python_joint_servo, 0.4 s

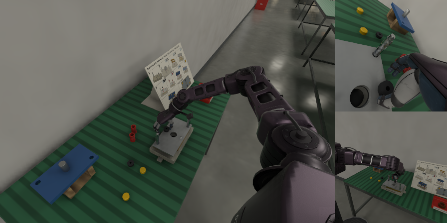R joints 78 77 -112 87 130 -31 -66, 437 -372 871, 0 0 -100, 71 71 0, 50, tips 12 7 104, 20 70 105, 5 70 105, -9 35 54, -18 33 49. Torso joints 715. Base. Camera 226 103 1493, 28 -67 -69, -90 -43 5
arm.servo_j([1.357, 1.352, -1.950, 1.518, 2.266, -0.543, -1.143])
arm.gripper.move(0.050)
arm.move_thumb(0.012, 0.007, 0.104)
arm.move_index(0.020, 0.070, 0.105)
arm.move_middle(0.005, 0.070, 0.105)
arm.move_ring(-0.009, 0.035, 0.054)
arm.move_little(-0.018, 0.033, 0.049)
torso.move(0.715)
base.move(0.000, 0.000, 0.000)

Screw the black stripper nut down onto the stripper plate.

arm.servo_j([1.443, 1.318, -2.052, 1.575, 2.207, -0.478, -1.038])
arm.gripper.move(0.042)
arm.move_thumb(0.013, 0.009, 0.105)
arm.move_middle(0.006, 0.071, 0.105)
arm.move_ring(-0.009, 0.034, 0.054)
arm.move_little(-0.017, 0.033, 0.050)
